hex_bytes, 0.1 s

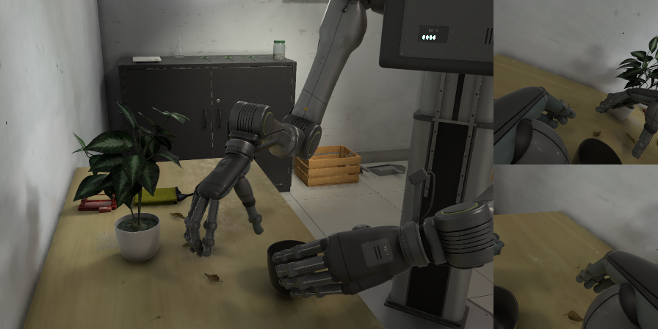R -24 431 793, 17 96 -22, -75 -3 -67, 114, tips 18 -13 147, 25 124 148, 4 125 149, -15 125 144, -34 123 122. L 120 400 686, -40 53 75, 88 0 47, 114, tips 18 13 147, 25 -124 148, 5 -124 149, -15 -125 145, -33 -123 122. Camera 1246, 0 33 94, 100 -1 0

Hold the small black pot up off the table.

800800800800800800000800800800800800800800800800800800800800800800800800800800800800000800800800800800800800800800800800800800800800
